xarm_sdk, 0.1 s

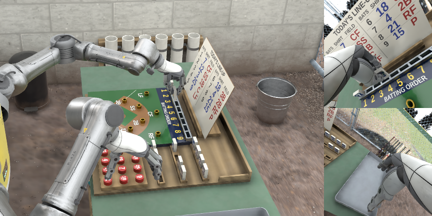R 494 -301 1190, 0 0 -100, 100 0 0, 104, tips 9 -10 133, 25 112 135, 7 113 135, -11 113 131. L 767 394 972, 11 5 -99, -99 0 -11, 7, tips 17 -39 134, 26 -61 136, 6 -62 135, -11 -47 60. Base. Camera 363 -1216 2039, 18 80 -57, 98 -18 5
right.set_servo_cartesian([494.1, -300.8, 1189.9, -179.9, 0.0, 90.0])
right.set_gripper_position(850)
right.move_thumb(8.8, -10.0, 133.1)
right.move_index(24.9, 112.2, 134.9)
right.move_middle(6.5, 112.7, 135.3)
right.move_ring(-11.4, 113.1, 131.4)
left.set_servo_cartesian([766.8, 394.1, 972.1, -173.9, 3.0, -89.9])
left.set_gripper_position(54)
left.move_thumb(16.6, -39.0, 134.4)
left.move_index(26.1, -61.5, 136.0)
left.move_middle(6.4, -62.2, 134.9)
left.move_ring(-10.7, -46.9, 60.1)
base.move(0.0, 0.0, 0.0)

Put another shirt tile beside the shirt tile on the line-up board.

right.set_servo_cartesian([494.0, -300.7, 1189.9, -179.9, 0.0, 90.0])
left.set_servo_cartesian([775.0, 446.9, 971.6, -172.7, 3.6, -89.8])
left.set_gripper_position(0)
left.move_thumb(17.6, -61.1, 126.4)
left.move_index(23.1, -49.3, 131.2)
left.move_middle(5.8, -53.9, 130.6)
left.move_ring(-10.7, -46.2, 60.4)
